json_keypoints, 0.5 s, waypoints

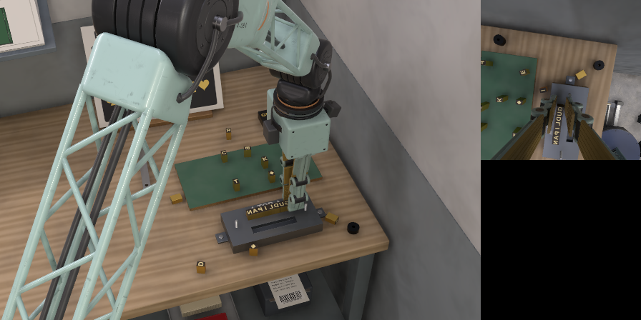R 834 111 58, 0 -1 -100, -59 -80 1, 21. Base. Camera 30 -366 1077, 57 43 -70, 59 -81 -1
{"arm": {"points": [834.9, 112.0, 177.6, 846.6, 127.6, 57.5, 822.4, 94.8, 57.8]}, "base": [0.0, 0.0, 0.000]}

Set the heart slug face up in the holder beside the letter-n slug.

{"arm": {"points": [843.8, 90.2, 209.0, 863.0, 95.6, 88.9, 823.9, 83.5, 89.1]}, "base": [-0.1, 0.1, 0.000]}
